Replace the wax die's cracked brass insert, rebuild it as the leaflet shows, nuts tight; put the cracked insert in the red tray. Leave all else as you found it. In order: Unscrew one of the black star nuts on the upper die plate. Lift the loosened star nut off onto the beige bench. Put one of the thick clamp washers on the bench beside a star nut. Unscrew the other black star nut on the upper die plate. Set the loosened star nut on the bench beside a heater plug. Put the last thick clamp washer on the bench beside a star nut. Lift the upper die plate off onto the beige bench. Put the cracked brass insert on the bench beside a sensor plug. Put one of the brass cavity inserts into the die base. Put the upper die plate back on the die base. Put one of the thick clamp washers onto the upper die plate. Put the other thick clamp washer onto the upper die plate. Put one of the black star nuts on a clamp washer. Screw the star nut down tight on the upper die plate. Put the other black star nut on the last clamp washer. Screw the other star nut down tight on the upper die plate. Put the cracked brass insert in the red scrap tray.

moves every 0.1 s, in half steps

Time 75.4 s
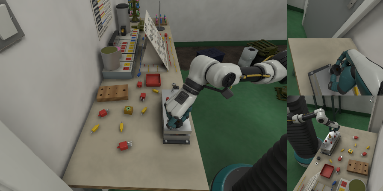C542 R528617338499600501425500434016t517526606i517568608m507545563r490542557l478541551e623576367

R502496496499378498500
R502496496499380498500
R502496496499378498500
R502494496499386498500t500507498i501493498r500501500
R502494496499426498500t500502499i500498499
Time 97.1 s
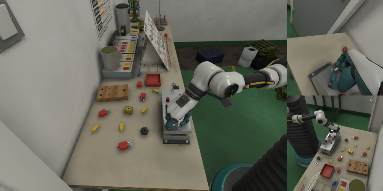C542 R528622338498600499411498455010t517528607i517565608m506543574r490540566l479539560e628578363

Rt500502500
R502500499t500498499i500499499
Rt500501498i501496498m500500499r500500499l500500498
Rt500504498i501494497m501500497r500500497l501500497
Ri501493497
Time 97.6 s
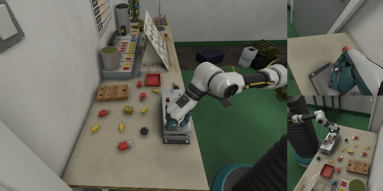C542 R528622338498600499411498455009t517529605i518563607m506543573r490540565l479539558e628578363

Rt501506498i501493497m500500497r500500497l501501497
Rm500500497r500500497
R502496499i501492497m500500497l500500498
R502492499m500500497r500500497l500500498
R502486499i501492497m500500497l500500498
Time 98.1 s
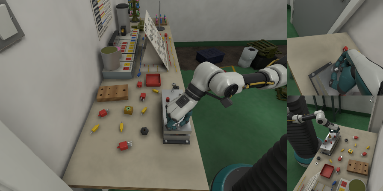C542 R528622338498600499411498455007t518531606i518563608m506543568r490540561l479540555e628578363

R502472499m500500497r500500497l500501498
R503456498
R505434496m500501497r499501498l500501498
R501422492
R489418486
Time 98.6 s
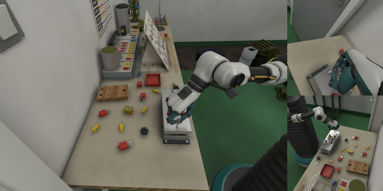C542 R528611338497600499411497455008t518531606i518563608m506544564r490541557l479541552e627578364

R468438482m500501499r500501499l500501499
R437478481499498498500
R414520484
R403554487r500501499
R409578491
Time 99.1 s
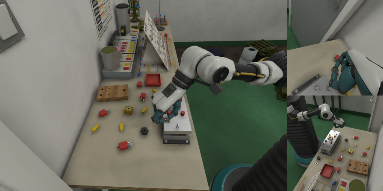C542 R513608334499600499411498454008t518531606i518563608m506545563r490542556l478542551e612573357

R424596494
R445602495
R466600499
R482588499
R494568499
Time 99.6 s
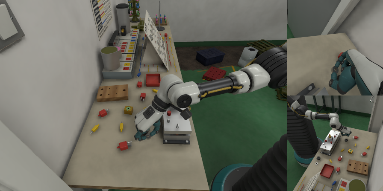C542 R499632333499600498411498454008t518531606i518563608m506545563r490542556l478542551e598565348

R500544500
R503524500
R503510500t500503499i501495498
Rt500501500i500499500
Rt500498500i500502500
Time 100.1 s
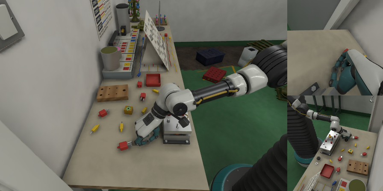C542 R499639334498600499411498454008t518531606i518563608m506545563r490542556l478542551e595563346

Rt500496500i500504500
Rt499492501i499507499m500500502r500499501l500499501
Rt499493501i499507500m500499506r500497503l500500503
Rt499496500i499504500m500498507r500498506l500499504
Ri500501500m500499507l501497504
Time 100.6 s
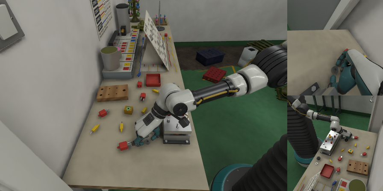C542 R499639334498600499411498454020t517522607i517571608m506544568r490540559l478541554e595563346

Rt500501499m500500506l501498505
Rr500500502l500500503
Rr500500502l500500503
Rr500500502
Rr500500502
Rr500500502
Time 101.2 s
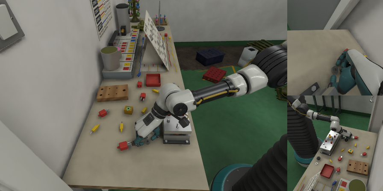C542 R499639334498600499411498454019t517523606i517571608m506544574r490540565l478539559e595563346

R502488499
R502474499
R503452500
R504434499
R504422499
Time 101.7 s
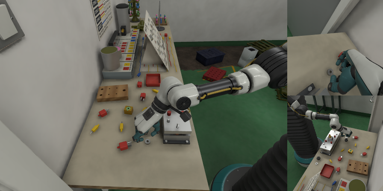C542 R499630333498600499411498454019t517523606i517571608m506544574r490540566l478539559e599566348

R503422498
R502434499501500502500
R502452499
R502472499
hold
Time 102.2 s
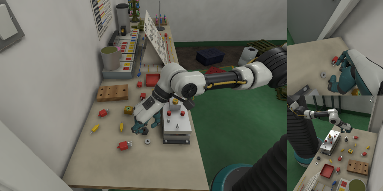C542 R499618334497600499411497454019t517523606i517571608m506544574r490540566l478539559e601567350

R502494499
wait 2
Rt500499501i500500501m500500501
Rt500496507i500506509m499500509
Rt501485516i501519517m499506528
Rt501473517i504529515m499532546
Rt499470510i504525507m501554541
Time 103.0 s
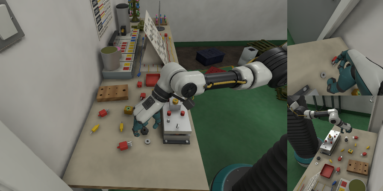C542 R499618334497600499411497454046t518509622i519592624m505548602r490540566l478539559e601567351

Ri504513500m503552524
Rt497490498i503505499m500535505
Rm500516499
Rm499508499
Rt500499500
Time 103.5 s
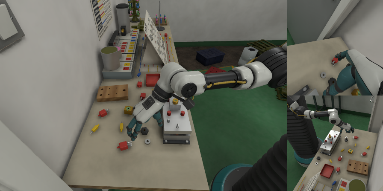C542 R499618334497600499411497454096t515488623i523605624m506605625r490540566l478539559e601567351

Rt500508501i501496501m500495500
R506486501500496500500t500517501i500488501m500488500
R507476502500488500500i500487501m500488500
R513458510500476500500t500512500i500489500m500488500
R519444518500466500500t500514500i500490500m500488500
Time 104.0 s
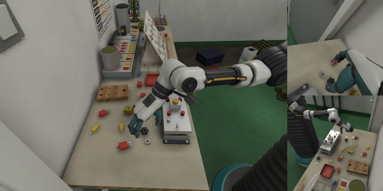C542 R500615334497600499415497448073t515505624i523592626m506593625r490540566l478539559e601567353

R532438531499458498500t500508500i500489500m500488500
R542444538500454497500t500508500i500489500m500488500
R551452546502452499500i500501500m500499500
R555462551502452499500t501517498i500496499m500495499r500501499l501500499
R560472557500452497500t500502500m500498500r500500501l501500500
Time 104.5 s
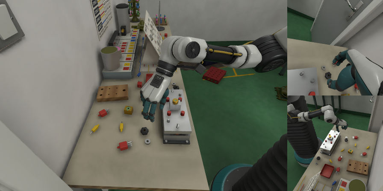C542 R510603344498600499440498420049t515518624i523583626m506581625r490540565l479539559e602564370

R560482557500452497500t501515497i499487498m500489498r500500499l500500499
R561490559500452497500t500493501i500498501m500499501r500500501l500500501
R562500556500452497500
R559512555500454500500i501504501
R553526548500456500500m500501500
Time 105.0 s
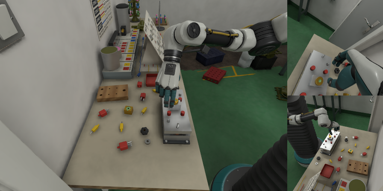C542 R524602357499600500475499403044t515518624i523577626m506577626r490540566l479539560e606559387

R541540536502464499500
R526546523500474497500
R513548510500486497500
R506544501500494500500t500506500i500495500m500495500
R503534498t500513500i500488500m500488500
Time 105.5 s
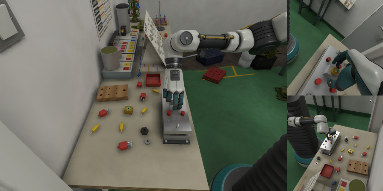C542 R530613363500600500495500400044t515518624i524576626m506576625r490540566l479539560e607559387

R502520499i500487500m500488500
R502508499t500511500i500488500m500489500
Rt500508498i499497499m500497499r500500499l500500499
Rt502523492i498491496m499492495r500500497l500500497
Rt504536484i497485494m499486492l501500497
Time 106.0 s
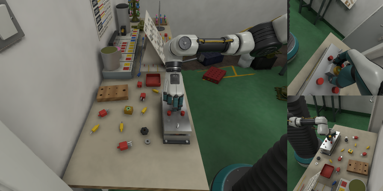C542 R530616363499600500495500400025t515526625i524567626m506567625r490540565l479539559e607560386

Rt504537483i498483493m499484492r500500497
R502498499t504537483i498480493m500481492r500500497l501501498
Rt504536484l501500498
Rr500500497l500500498
Rr500500497l500500498
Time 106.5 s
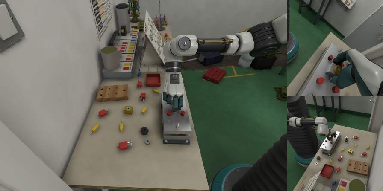C542 R530616363499600500494500400024t516528624i524566625m508567624r490540560l479539555e607560386

hold
R502494499r500501497l500501498
R503488498
R503480498
R503468498r499501499l500501499
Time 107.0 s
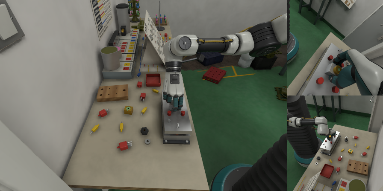C542 R530616363500600500494500400024t516528624i525566625m508567625r491541557l479540552e607560386

R502452499
R500438497
R502430496r500501499l500501499
R499416496500500500500
R494410489500502500500
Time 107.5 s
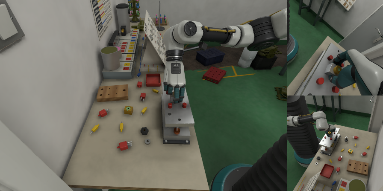C542 R529602363499600500494500400024t515528624i525566625m508567625r490542556l478542551e607557391

R486412486500504500500t504537483r500501500
R479418476500506500500
R469420471500510500500
R459424461500514500500
R454432455500516500500
